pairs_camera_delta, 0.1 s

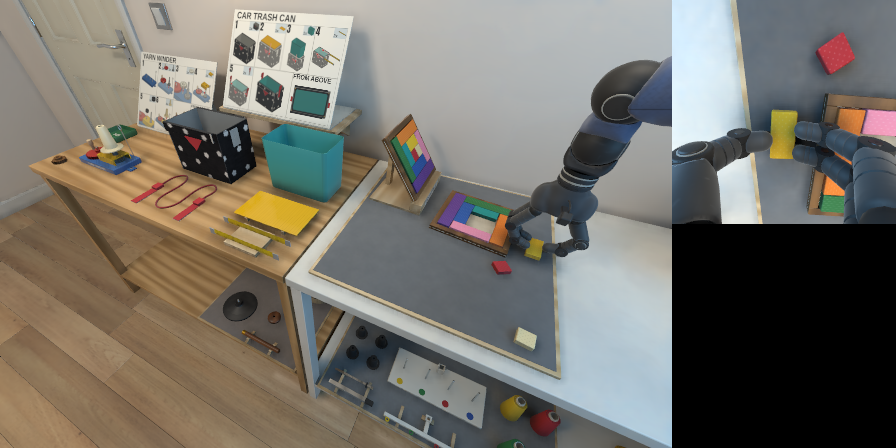R 472 54 696, 1 75 66, -83 -36 42, 23, tips 0 -25 158, 15 21 160, -15 21 160. Base. Camera 530, -1 -75 -66

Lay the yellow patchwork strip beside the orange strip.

position x=-22 y=-34 z=-3 rotation rx=-0.5 ry=+1.0 rz=-0.3 grip=-15 thumb thumb_x=+0 thumb_y=+5 thumb_z=-1 index index_x=+0 index_y=-5 index_z=-2 middle middle_x=+0 middle_y=-5 middle_z=-2 | base forward=+0 left=+0 turn_left=+0.1
